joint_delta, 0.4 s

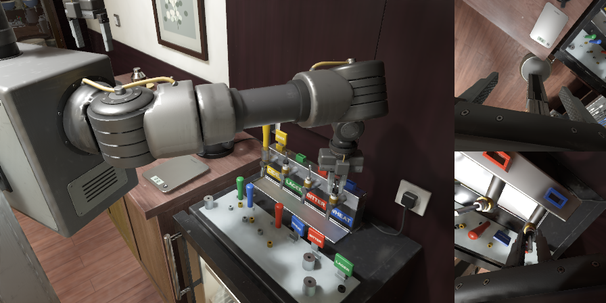R joints 94 50 -119 74 -65 9 -87, 550 -496 174, 0 0 -100, 38 -93 0, 18. L joints 169 15 -144 122 -32 54 -172, 384 187 560, 0 0 -100, 0 -100 0, 110. Torso joints 941. Base. Camera -229 -616 766, 72 45 -53, 50 -86 -4

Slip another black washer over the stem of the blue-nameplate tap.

R500499500498500501499515 B500500500
